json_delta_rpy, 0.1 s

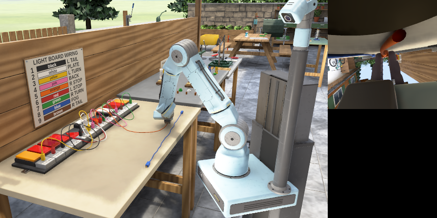R 236 -425 857, -28 -71 -64, 93 -36 -1, 13. Base. Camera 631 1047 1460, -23 -91 -33, -97 24 0

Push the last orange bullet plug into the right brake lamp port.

{"arm": {"grip": 0.00}}
